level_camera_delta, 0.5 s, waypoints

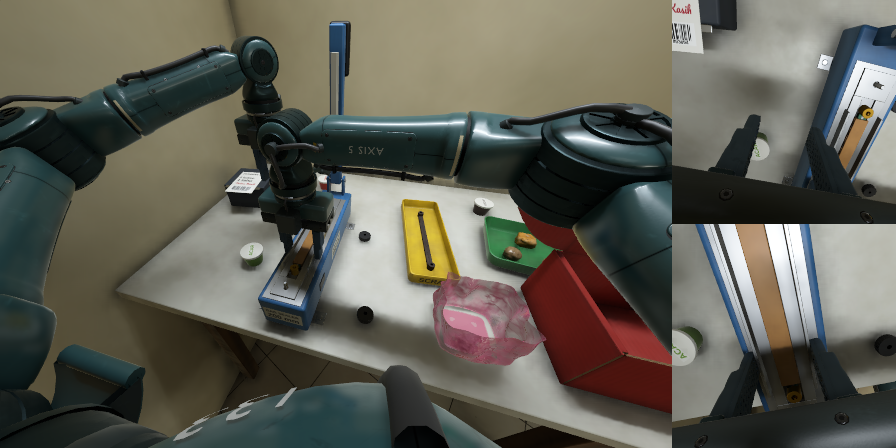R -62 311 296, 1 100 0, 97 0 -26, 49. L -133 240 450, 0 100 0, 96 0 -26, 46. Base. Head 14 40. Camera 403, 0 64 76, 100 0 0

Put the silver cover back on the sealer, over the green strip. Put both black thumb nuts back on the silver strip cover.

R501488500499497501515 L500500500 B500500500 E500499
